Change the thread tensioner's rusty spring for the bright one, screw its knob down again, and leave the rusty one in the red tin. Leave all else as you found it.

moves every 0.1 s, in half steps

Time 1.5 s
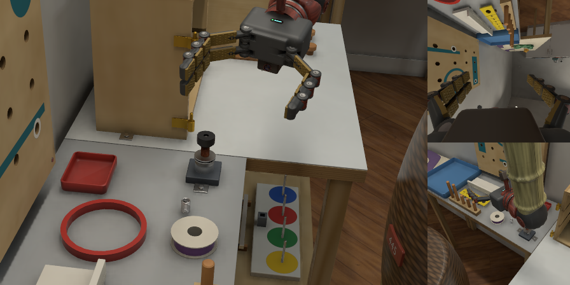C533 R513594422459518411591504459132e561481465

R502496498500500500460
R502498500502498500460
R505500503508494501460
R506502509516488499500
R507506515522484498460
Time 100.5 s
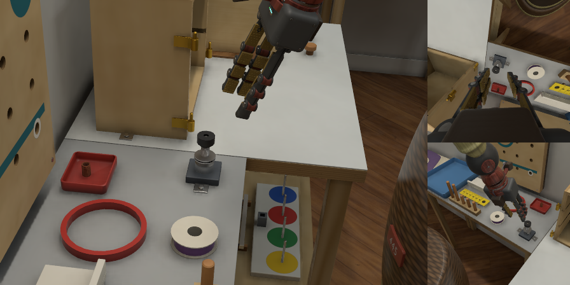C533 R520613460468593515514521403044e587457427

hold
hold
hold
hold
hold
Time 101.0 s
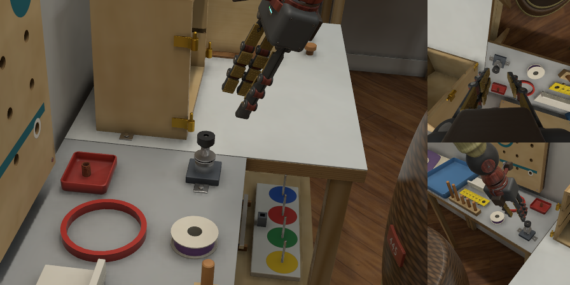C533 R519613460468593515515521403044e587457427

hold
hold
hold
hold
hold
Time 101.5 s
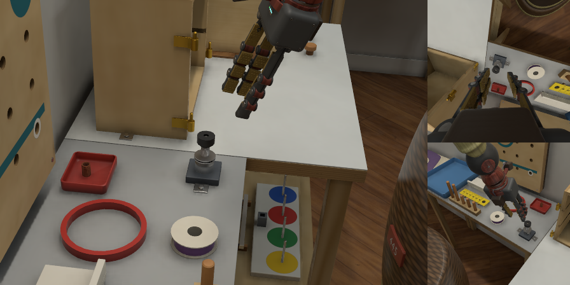C533 R519613460468593515515521403044e587457427

done
